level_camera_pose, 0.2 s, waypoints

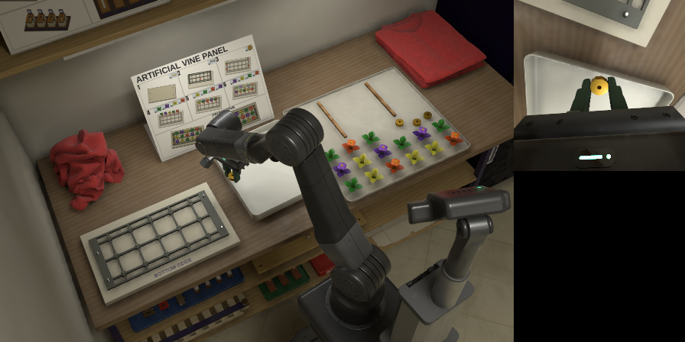R -148 1434 1097, 1 100 1, -77 0 64, 25. Base. Camera 1520, -4 79 61, 100 5 0
R463858524501600501423500564025 B500500500

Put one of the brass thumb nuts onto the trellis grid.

R442860515500600500402500521020
